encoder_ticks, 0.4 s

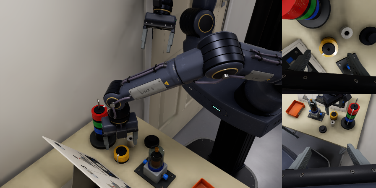R joints 10 -31 -2 146 15 38 -65, 274 -194 1098, 48 38 -79, 62 -78 0, 86. L joints -17 70 13 70 -38 56 -64, 535 -40 883, 0 0 -100, -92 38 0, 86. Torso joints 587. Base. Camera 822 477 1622, -44 -61 -66, -82 58 1
2156,1700,2022,3714,2223,2478,1304,86,1854,2839,2199,2844,1613,2688,1322,86,587,0,0,2048

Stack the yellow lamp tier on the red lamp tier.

2156,1700,2021,3714,2223,2478,1303,86,1863,2904,2181,2823,1597,2637,1327,86,587,0,0,2048
